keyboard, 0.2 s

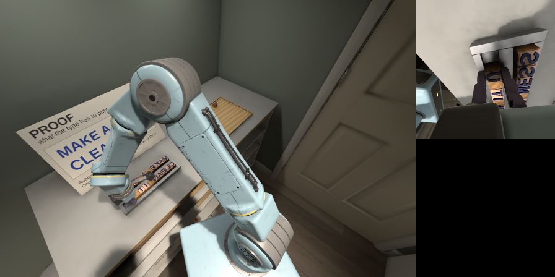R -278 606 229, 0 100 -1, -75 1 66, 25. Head -18 49. Camera 645, 0 75 66, 100 0 0

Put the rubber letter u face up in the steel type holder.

> z15
